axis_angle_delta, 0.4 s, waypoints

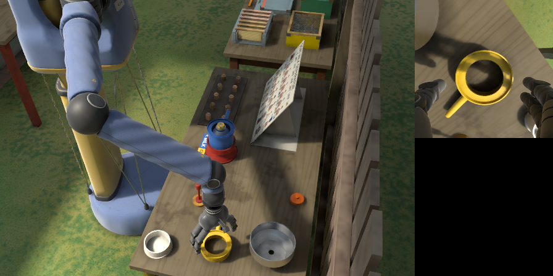R 586 -772 70, -1 0 -100, -82 -58 0, 139, tips 0 -81 177, 15 80 178, -15 80 178. Base. Camera 698 -1681 1507, -9 70 -71, 100 9 -4

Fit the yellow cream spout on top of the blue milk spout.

position: 0.0 -0.4 -0.5; rotation: -0.76 -0.36 0.54 0.5; gripper: 13.9; thumb: 0.0 0.0 0.0; index: 0.0 0.0 0.0; middle: 0.0 0.0 0.0
base: 0.0 0.0 0.0
